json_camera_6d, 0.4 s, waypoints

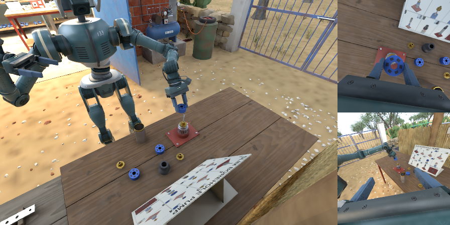R -507 -185 640, 97 16 19, 4 64 -77, 110. L 66 -26 797, 27 91 32, -82 39 -43, 49. Base. Camera 725, -1 -73 -69
{"right": {"position": [-0.507, -0.185, 0.640], "rotation": [0.240, -0.752, -0.614, 0.045, 0.641, -0.766], "gripper": 0.110}, "left": {"position": [0.066, -0.026, 0.797], "rotation": [0.513, 0.148, -0.846, -0.815, 0.393, -0.425], "gripper": 0.049}, "base": [0.000, 0.000, 0.000]}

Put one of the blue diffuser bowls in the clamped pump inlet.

{"right": {"position": [-0.507, -0.185, 0.640], "rotation": [0.240, -0.752, -0.614, 0.045, 0.641, -0.766], "gripper": 0.110}, "left": {"position": [0.080, -0.009, 0.788], "rotation": [0.512, 0.146, -0.846, -0.815, 0.394, -0.425], "gripper": 0.039}, "base": [0.000, 0.000, 0.000]}
